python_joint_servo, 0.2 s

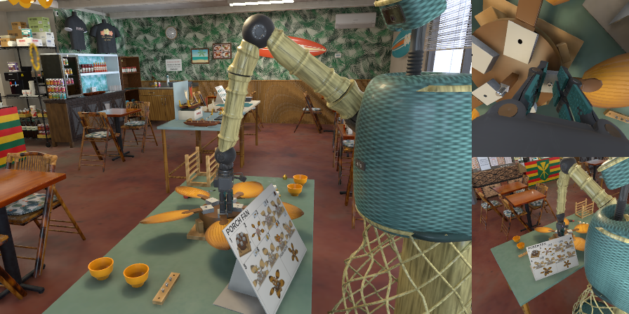R joints 131 3 -10 120 25 -12 161, 606 -326 894, 0 -1 -100, 25 97 -1, 22. Torso joints 724. Base. Camera 751 985 1491, -14 -95 -27, -99 15 -2
arm.servo_j([2.292, 0.058, -0.179, 2.096, 0.435, -0.212, 2.812])
arm.gripper.move(0.022)
torso.move(0.724)
base.move(0.000, 0.000, 0.000)

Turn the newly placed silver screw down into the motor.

arm.servo_j([2.289, 0.049, -0.180, 2.091, 0.432, -0.221, 2.812])
